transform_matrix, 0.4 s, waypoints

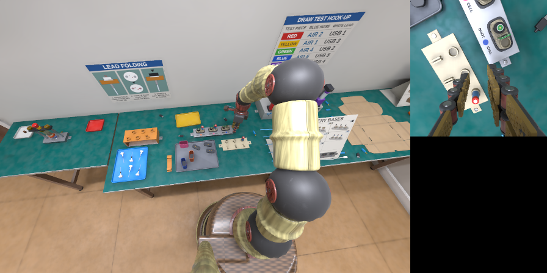R 592 5 110, 0 1 -100, 96 -27 0, 28. Base. Camera 46 192 930, 51 0 -86, 1 -100 0
matrix: 0.271 0.963 0.004 0.592 0.963 -0.271 0.008 0.005 0.009 0.002 -1.000 0.110; gripper: 0.028
base: 0.000 0.000 0.000

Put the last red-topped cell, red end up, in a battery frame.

matrix: 0.272 0.962 0.004 0.561 0.962 -0.272 0.001 -0.066 0.002 0.004 -1.000 0.100
